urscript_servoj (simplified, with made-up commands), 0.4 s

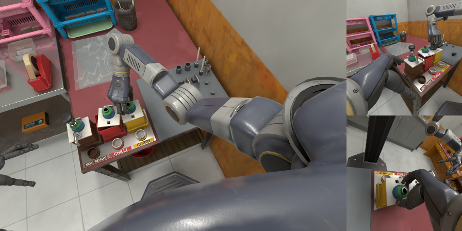R joints -19 53 -3 35 34 -109 -120, 477 23 154, 0 1 -100, -83 56 1, 48, tips 15 15 124, 24 77 126, 6 78 126, -10 40 66, -21 39 60. L joints 97 23 -45 80 79 -102 -50, 349 373 192, 4 -61 -79, -92 28 -26, 96, tips 15 12 123, 21 -106 124, 4 -106 125, -13 -107 122, -28 -104 102. Torso joints 698. Base. Head -22 64. Camera 90 -22 763, 40 -16 -90, -37 -93 0
right: servoj([-0.3269, 0.9312, -0.0598, 0.6175, 0.6017, -1.9051, -2.1018])
right: rq_move(128)
right: set_thumb([0.015, 0.015, 0.124])
right: set_index([0.024, 0.077, 0.126])
right: set_middle([0.006, 0.078, 0.126])
right: set_ring([-0.010, 0.040, 0.066])
right: set_little([-0.021, 0.039, 0.060])
left: servoj([1.6862, 0.4064, -0.7870, 1.4045, 1.3770, -1.7856, -0.8685])
left: rq_move(0)
left: set_thumb([0.015, 0.012, 0.123])
left: set_index([0.021, -0.106, 0.124])
left: set_middle([0.004, -0.106, 0.125])
left: set_ring([-0.013, -0.107, 0.122])
left: set_little([-0.028, -0.104, 0.102])
set_torso([0.698])
set_base([0.000, 0.000, 0.0000])
set_head([-0.3772, 1.1182])

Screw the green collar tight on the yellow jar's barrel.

right: servoj([-0.3543, 1.0341, -0.1370, 0.4407, 0.5818, -1.9332, -2.3232])
right: rq_move(168)
right: set_thumb([0.015, 0.022, 0.124])
right: set_index([0.024, 0.068, 0.126])
right: set_middle([0.006, 0.069, 0.126])
right: set_little([-0.022, 0.039, 0.059])
left: servoj([1.6876, 0.4047, -0.7872, 1.4077, 1.3760, -1.7866, -0.8678])
